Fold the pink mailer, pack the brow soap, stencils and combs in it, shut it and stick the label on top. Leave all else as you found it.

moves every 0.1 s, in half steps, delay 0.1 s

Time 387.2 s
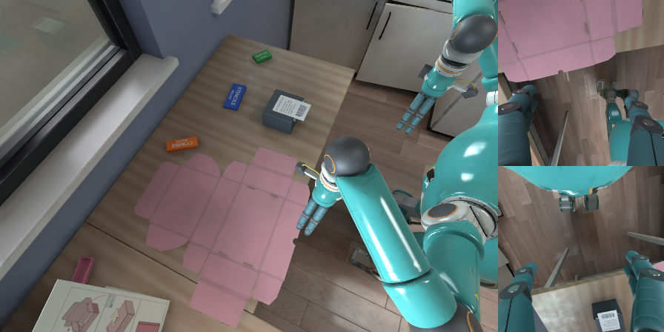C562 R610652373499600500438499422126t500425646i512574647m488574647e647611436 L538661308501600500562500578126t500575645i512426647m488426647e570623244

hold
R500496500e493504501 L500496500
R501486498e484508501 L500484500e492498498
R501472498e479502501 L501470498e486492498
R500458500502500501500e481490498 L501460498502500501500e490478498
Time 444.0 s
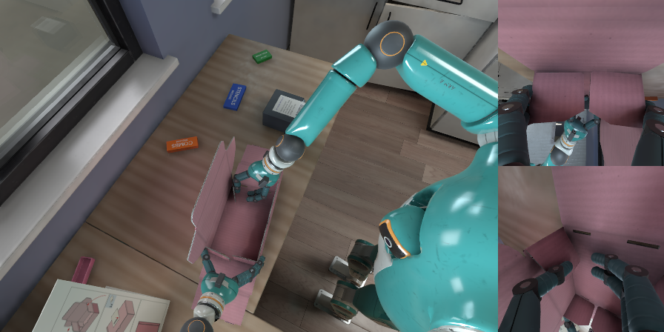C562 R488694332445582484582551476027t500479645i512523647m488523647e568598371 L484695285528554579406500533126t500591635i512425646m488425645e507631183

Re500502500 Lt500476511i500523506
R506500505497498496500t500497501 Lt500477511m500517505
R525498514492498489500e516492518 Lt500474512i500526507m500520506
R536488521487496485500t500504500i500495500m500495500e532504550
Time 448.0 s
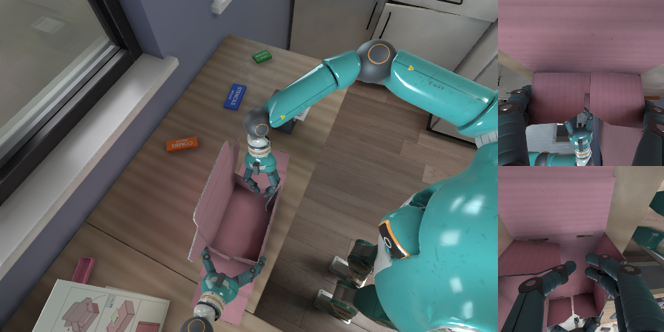C562 R502687335501593464596489474013t500485645i512516647m488515647e569610378 L484695285529554579406499534126t500591635i512425646m488425645e507631183

R497422525504502506500t500474500i500519500m500523500 Lm500518506
R499450506501500503500t500483500i500515500m500516499 Lt500478511
R502488501t500493500
Rm500502500 Lt500479510i500523506m500517505
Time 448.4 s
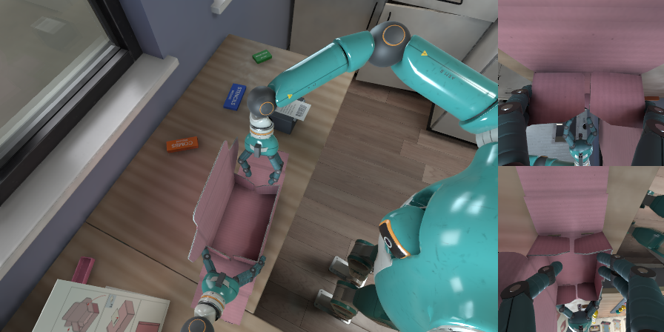C562 R502677338497594465596493473055t500463645i512533647m488535646e573604380 L484695285528554579406500534126t500592635i512425646m488425645e507631183

Lt500480510
R500500504503490504500t500501500
R506500511509468513500m500499500 Lt500476511i500526506m500520506
R512498517514448522500e514484509 Li500527507
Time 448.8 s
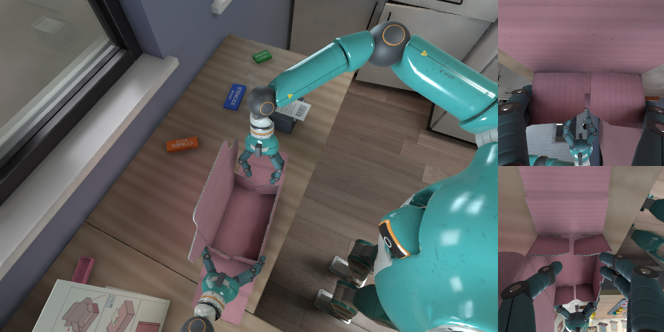C562 R503677339497595468598497483054t500464646i512535647m488536647e573604381 L484695285528554579406500534126t500591635i512425646m488426645e507631183

R514498518517440526500 Lt500475512m500521507
R514498518519440526500
R516502518517440526500 Li500529507m500523507
R515498520517440526500 Li500528507m500523506
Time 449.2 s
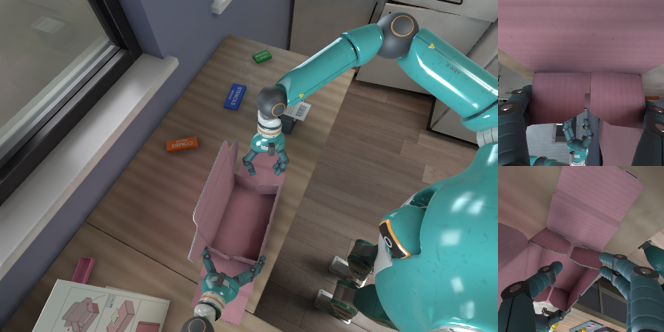C562 R506676343491597478595515528054t500464646i512535647m488535647e578600384 L484695285529554579406500534126t500592635i512425646m488426645e507631183

R515500520517440526500
R515498520517438526500 Lt500477511i500527507m500521506
R515500520517440526500 Lt500478511i500525507m500519506
R515500520517440526500e532492526 Lt500480510i500524506m500518505
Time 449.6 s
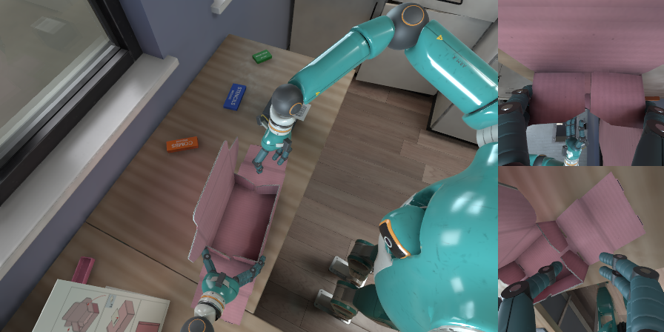C562 R509676348481597484568525569054t500464646i512535647m488535647e584599390 L484695285529554579406500534126t500592635i512426646m488426645e507631183

R515500520517440526500
R515500520517440526500
R515498520517440526500 Lt500478511i500525507m500519506
R515502520517440526500 Lt500479511
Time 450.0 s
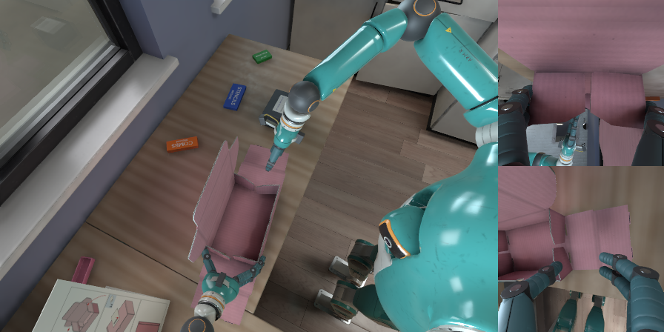C562 R512676352470594486526523594054t500464646i512535647m488535647e592599396 L485695285529554579406500534126t500592634i512426646m488426645e507631183

R515502520517440526500
R516504518517440526500e542508524 L496504498499498497500
R514504518517440526500 L489496495496498485500
R517508521516444527500 L484486492492500474500e486492520
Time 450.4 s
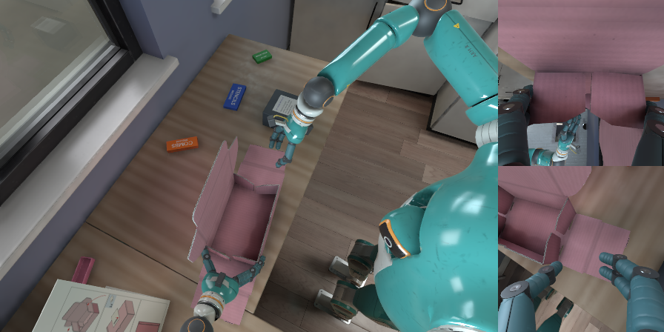C562 R515676356459589481478510597054t500464646i512535647m488535647e601601401 L484694284531554579406504534126t500593634i512426647m488427646e506631184

R526522530517452530500 L481482489490500469500t500480510i500523505m500517505
R536532537515466534500 L481480489490500469500
R544546538512482536500 L483482490491500472500t500481510i500521505m500516505
R547560535509494537500e585564531 L486482491494500475500t500477512i500523506m500518505
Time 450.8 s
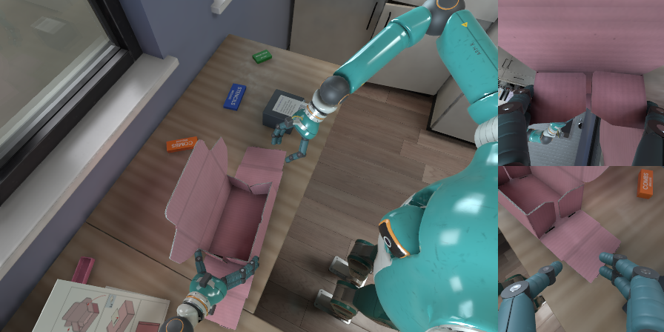C562 R522683363444580479454490588054t500464646i512535647m488535647e616607408 L480690282542551575409526533126t500593634i512428647m488428646e503630189

R535568525508496535500e570586524 L492488494497500483500t500476512i500524506m500519505
R516570514512496532500 Lm500517505
R503548504508498521500 L500500500498500499500t500478511i500522505
R500522500 L500502500t500480510i500520505m500515504
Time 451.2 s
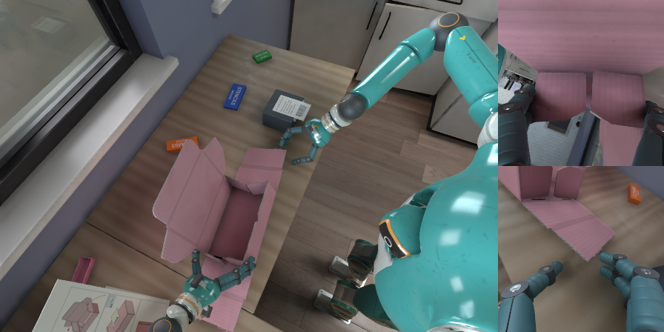C562 R527695366429568482455476586054t500464646i512535647m488535647e626621411 L479688282546549574411533533126t500593634i512428647m488428646e502630191

Lt500481510i500519505m500514504
Lt500482510m500513504
Li500518505
Lt500483509i500517505m500512504
Lt500484509m500511504
L502502501t500485508i500516504
hold
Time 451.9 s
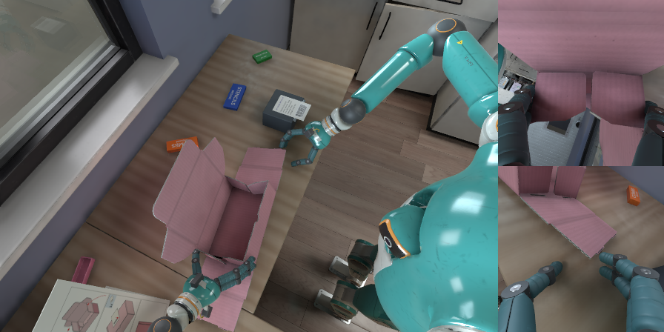C562 R526696367428567483456474586054t500464646i512535647m488535647e627626412 L479688282546550574411533533126t500593634i512428647m488427646e502630191

Lt500484509i500517505m500513504
L500500500
Lt500482510i500519505m500515504
R495500502
R481502507 Lm500514504
R469504510499502502500 Li500518505m500513504
R464504512498502504500 Lt500483509i500517504m500512503
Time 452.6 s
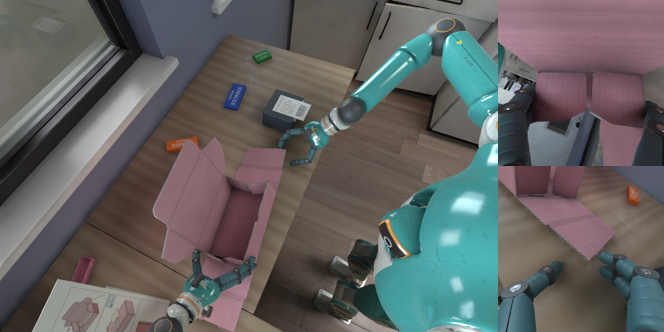C562 R524696368428567483456475586054t500464646i512535647m488535647e625626411 L479688282546550574411533533126t500593634i512428647m488428647e502630191

R464504512498502504500 L503504499503500504500
R464504512498504504500 L507514499506498516500
R471502511 L511522496508498526500t500484509i500516505m500511504
R484500506 L513526495507500528500i500517505
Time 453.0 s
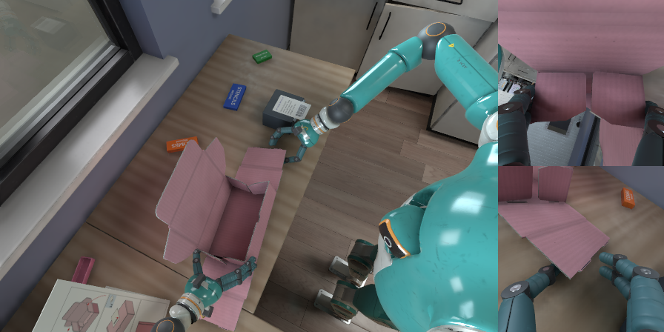C562 R516697370426565484458475587054t500464646i512535647m488535647e620628410 L480690282541551575409525533126t500593634i512428647m488428646e504630187

R495500502 L511526494507500528500t500485508
L511530494509500528500t500484509i500518505m500514504
L511526496507502523500
L505518498503502512500t500480510i500522505m500518505
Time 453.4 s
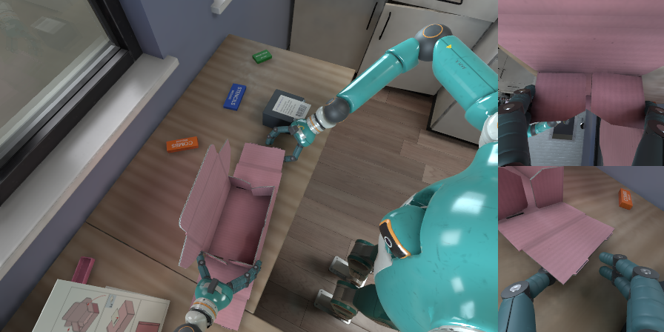C562 R515697371426565484459474587054t500464646i512535647m488535647e620628410 L482695281529554579406502533126t500593634i512428647m488427646e508630182

L503512499t500478511i500523505
Lt500479511i500522505m500516504
Lt500478511i500523505m500517504
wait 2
R497496501
Li500521505m500515504
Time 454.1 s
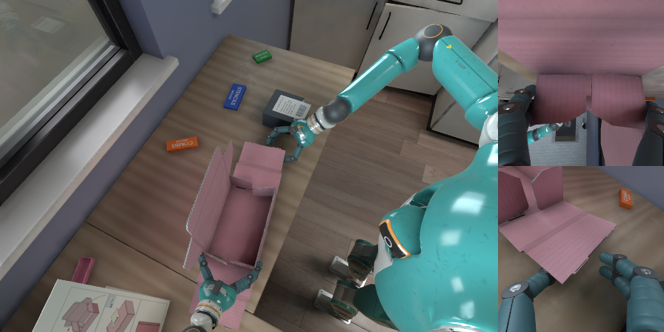C562 R515697371426565484459474587054t500464646i512535647m488535647e620628410 L483695281528554579406500534126t500593634i512428647m488429646e508630182

hold
R500500500
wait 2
R499490502483514494500 L500510500500500500500
R498478504462532487500e499482502 L500512500
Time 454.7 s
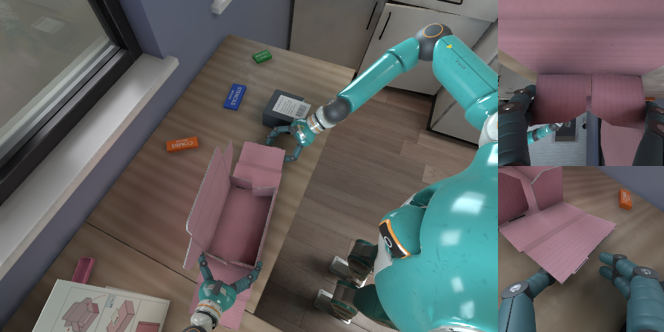C562 R515697371426565484459474587054t500464646i512535647m488535647e620628410 L483695281528554579406500534126t500593634i512428647m488428646e508630182

R498470499450540483500t500501500e499478502
R499470493447538482500e502484501 L500512500
R500468487445538481500e504490500
R500468482444538483500e504492500
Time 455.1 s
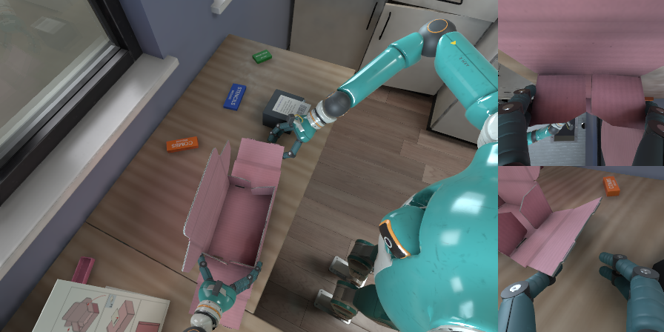C562 R515691370428567480485514598054t500464646i512535647m488535647e621624411 L482695280527554580405500533126t500593634i512428647m488428646e508630181

R498472477443536484500e504500500 Lm500517505
R489474477444534487500
R467480487455526492500
R441488499469518495500t500500499 Lt500482510i500519505m500515505
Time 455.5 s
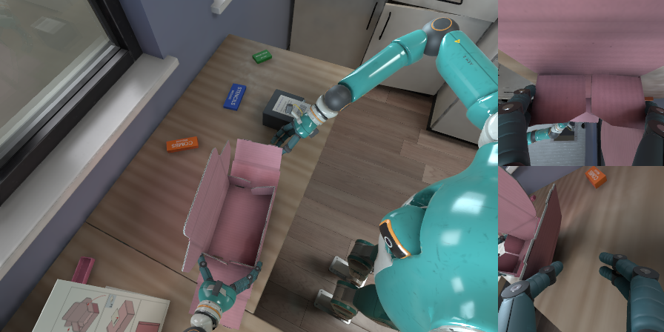C562 R514684365429564471513553584053t500465646i512535647m488535647e620626411 L482695281527553580405500533126t500593634i512428647m488428646e508630182

R423492508481512498500 Lt500493504i500508502m500506502
R418492510487508499500 L499510497t500501500i500499500m500499500
R440478487507504494500t500499500e440482481 L499508497t500502498i500498499m500498500
R468458456528500491500e439452478 L498502499t500503498i500497499m500497500
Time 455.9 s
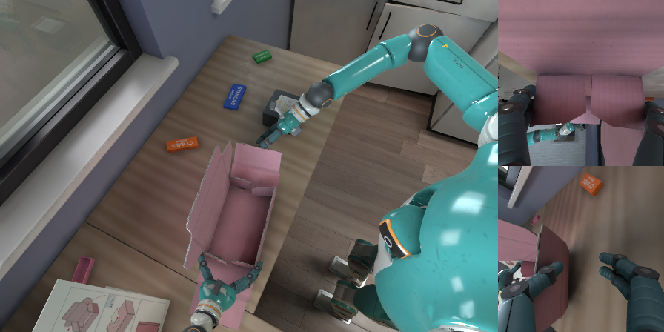C562 R499683366428561469521563575053t500465645i512535647m488535647e608626407 L482696280528554579406500533126t500595633i512427647m488426646e508630182

R480450435543500489500t500498501 Lt500503497i500496498m500497499
R482462430545500488500 Lt500504496i500488493m500490494
R483480437528502493500 Li500487492m500486490
R486500449504502500500 Lt500501498m500486489
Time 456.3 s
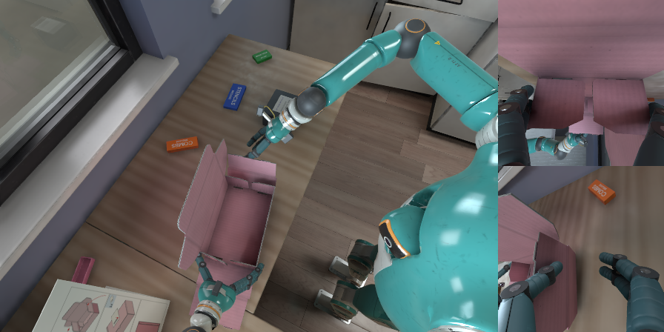C562 R494673353433573488524538589054t500464645i512535647m488535647e593617400 L482696280528554579406500533126t500599628i512420643m488418642e508630182

R488512455489500504500 Lt500501498i500498498m500497497
R490516456483500503500 Lt500493505i500512506m500512507
R490522460480500504500 Lt500483511i500522510m500526513
R490526460478498505500 Lt500472516i500531511m500534514
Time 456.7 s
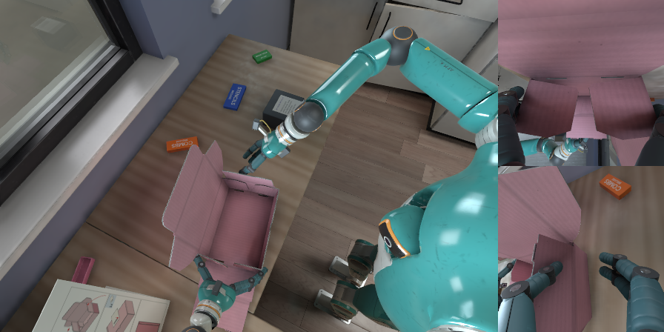C562 R491675345432571484525543587053t500465645i512535647m488535647e590621399 L482696280528554579406500533126t500600627i512416640m488411636e508630182

R495524473485498504500t500497500 Lt500474514i500526508m500527510
R499512488t500496501 Lt500475512i500526507m500523507
R500504496497500501500e500498500 Lt500482510i500519506m500516506
Rt500495501 L500502504t500489507i500512505m500510505
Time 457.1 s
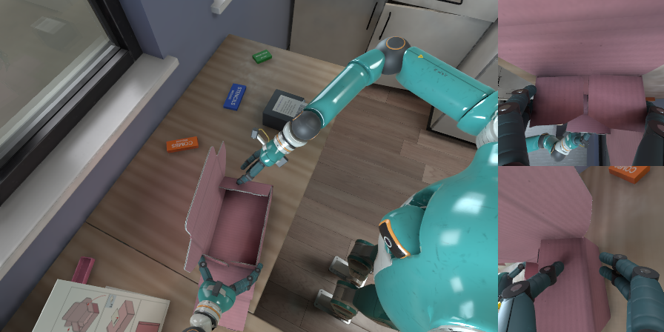C562 R490679339430567477523553582052t500466645i512535647m488535647e589627398 L482696280528554579406499534126t500589635i512428646m488425645e508630182

Lt500494504i500508503m500506503
Lt500498502i500505502m500504502
R493510497500492496500t500496500 L499502506500498500500t500499501i500504501m500503501
R484516492500486491500t500496500 L498502510500494500500t500499501i500503501m500502501
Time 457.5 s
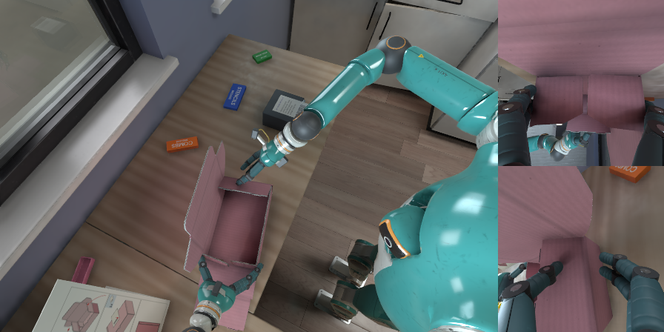C562 R489679339430567476523553581054t500464646i512535647m488535647e589626397 L482696280528554579406499533126t500591635i512427647m488423645e508630182

R478516490499484488500 L494502513499492497500t500499501
R476516489499482488500 L492500512499492497500i500503501
R484512492499488493500 Lt500499500i500502501
Rt500498500 L498500504t500499500
